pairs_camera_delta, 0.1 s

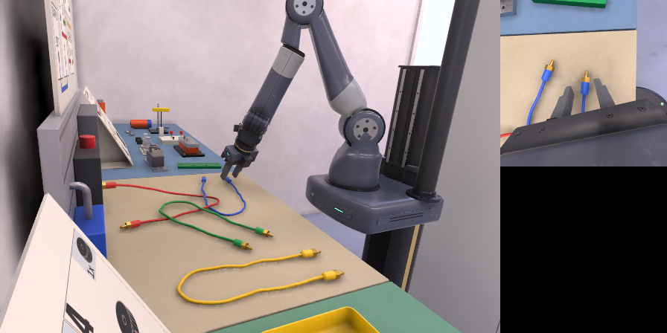R -69 28 1096, -39 71 59, 74 -14 66, 40. Base. Camera 1209, 7 -96 -27

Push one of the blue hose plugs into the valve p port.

position x=-3 y=+11 z=+6 rotation rx=+0.1 ry=-0.1 rz=+0.1 | base forward=+0 left=+0 turn_left=+0.0
